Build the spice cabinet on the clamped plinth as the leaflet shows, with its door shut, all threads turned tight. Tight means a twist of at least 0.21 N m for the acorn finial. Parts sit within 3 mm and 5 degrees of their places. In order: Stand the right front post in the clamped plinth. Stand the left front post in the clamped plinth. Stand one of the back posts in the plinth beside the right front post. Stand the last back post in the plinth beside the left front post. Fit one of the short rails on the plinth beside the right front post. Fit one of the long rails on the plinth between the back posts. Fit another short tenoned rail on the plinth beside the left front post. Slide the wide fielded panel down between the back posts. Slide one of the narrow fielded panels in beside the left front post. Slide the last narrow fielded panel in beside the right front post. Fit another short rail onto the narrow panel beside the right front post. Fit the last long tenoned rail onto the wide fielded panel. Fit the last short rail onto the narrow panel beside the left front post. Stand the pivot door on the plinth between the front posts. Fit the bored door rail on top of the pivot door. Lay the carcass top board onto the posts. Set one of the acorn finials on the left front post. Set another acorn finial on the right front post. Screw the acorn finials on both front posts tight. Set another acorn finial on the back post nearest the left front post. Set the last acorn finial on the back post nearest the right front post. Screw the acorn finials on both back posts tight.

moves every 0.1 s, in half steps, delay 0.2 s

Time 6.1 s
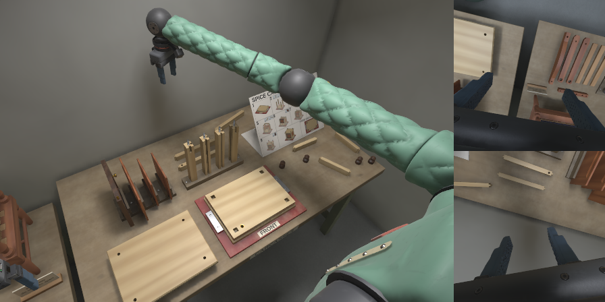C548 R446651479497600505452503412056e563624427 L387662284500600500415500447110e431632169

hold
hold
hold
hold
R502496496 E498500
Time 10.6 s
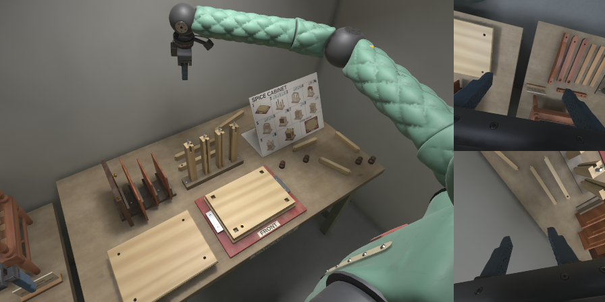C548 R469643472489597520519522404056e602597445 L387662284500600500415500447110e430632167

R605558464488472488500e569470510
R608560463487474487500e564472507
R603558463486478489500e561480505
R591548462486482492500e553482502 L503496499
R582544466488486493500e542484500
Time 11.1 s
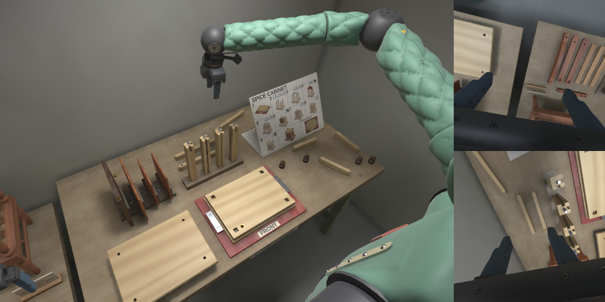C548 R493658464495599511543512410056e620588448 L387661284500600500415500447110e430632167

R570534470490490494500e531490500
R551522478490492496500e519496500
R533514485492494497500e504500500
R516506493
hold
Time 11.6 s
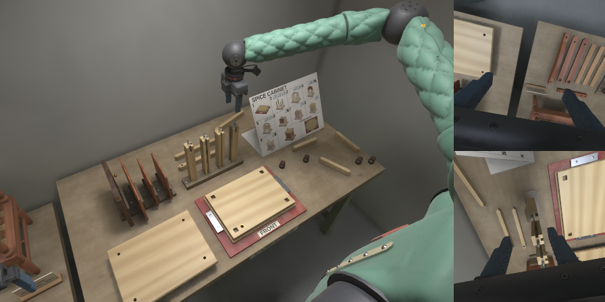C548 R512668456500600500553501415056e635583448 L387662284500600500415500447110e430631167

hold
R503496499
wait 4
L504498500
Le491498511
L506498501501500498500
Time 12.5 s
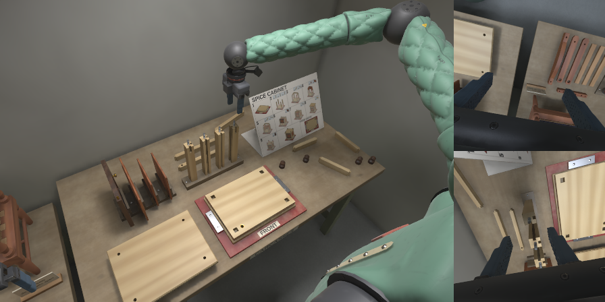C548 R512668456500600500553500415056e636583448 L387662284500600500415500447110e430631167

L505500503
L505500503503498499500
L508500503e493498507
L510500504501498498500e492502509
L509500505501498498500e490500513
